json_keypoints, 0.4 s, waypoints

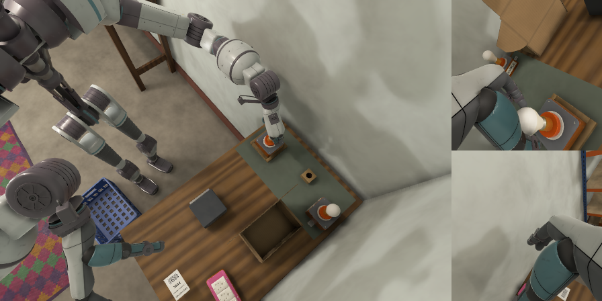R 662 -308 538, 76 19 -62, 7 -98 -21, 119, tips 21 -14 152, 30 130 154, 6 130 155. L 733 324 147, 10 26 -96, -75 65 10, 37, tips 21 -17 153, 21 -96 155, 9 -54 87. Base. Camera 779 -163 1083, -18 31 -93, 87 50 0
{"right": {"points": [569.9, -330.7, 611.7, 656.5, -240.1, 552.3, 666.8, -375.6, 523.2], "thumb": [21.3, -13.6, 151.9], "index": [29.9, 129.6, 153.6], "middle": [5.8, 130.2, 154.5]}, "left": {"points": [721.1, 292.8, 262.1, 711.5, 342.4, 149.5, 754.7, 304.9, 144.0], "thumb": [21.2, -17.4, 153.0], "index": [21.4, -96.5, 154.6], "middle": [9.0, -53.8, 86.8]}, "base": [0.0, 0.0, 0.000]}

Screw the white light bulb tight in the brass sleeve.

{"right": {"points": [569.6, -330.5, 612.7, 656.1, -239.8, 553.4, 666.6, -375.3, 524.3], "thumb": [21.2, -13.5, 151.9]}, "left": {"points": [759.0, 323.2, 266.2, 709.2, 325.9, 153.5, 764.0, 329.1, 143.2], "thumb": [21.2, -19.2, 153.0], "index": [21.7, -96.4, 154.1], "middle": [8.5, -54.4, 92.7]}, "base": [0.1, 0.0, 0.000]}
